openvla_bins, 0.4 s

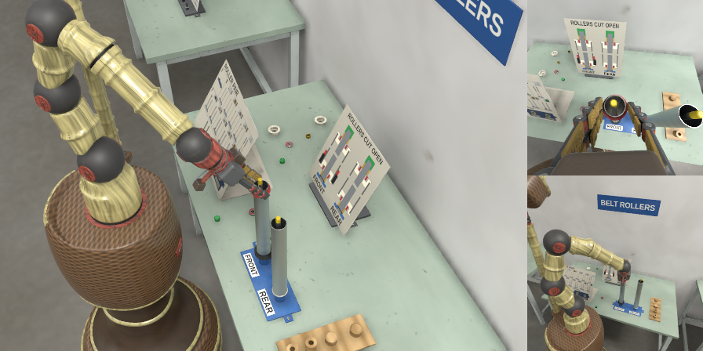R -17 30 1586, 52 36 77, 48 62 -62, 50. Base. Camera 1539, -3 -68 -73

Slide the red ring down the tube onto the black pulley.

129 133 135 121 119 138 73 128 128 128
